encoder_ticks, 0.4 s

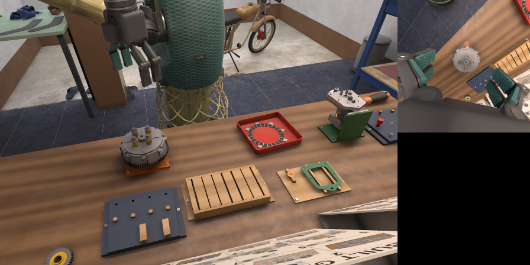R joints 145 49 53 101 -56 -91 103, 684 -301 243, 1 1 -100, 88 47 1, 112. Torso joints 457. Base. Camera 1266 -307 529, -73 20 -65, 29 96 -4
3693,2602,2645,3195,1406,1012,3221,112,457,0,0,2048

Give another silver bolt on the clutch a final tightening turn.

3702,2602,2646,3196,1419,1001,3222,112,458,0,0,2048
